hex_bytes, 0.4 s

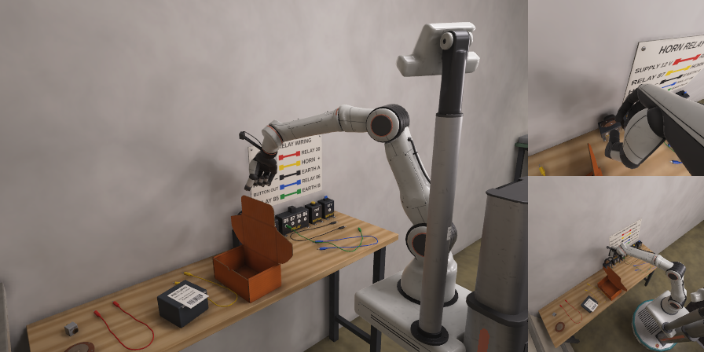R -92 475 1403, -44 89 -14, 8 20 98, 9, tips 24 45 154, 25 89 157, 9 62 105, -14 57 94, -30 56 85. Base. Camera 761, -1 28 96, 100 5 0

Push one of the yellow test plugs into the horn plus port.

BFE4DB7567B28898CCEE2800800800800800800800800800800800800800800800800800800
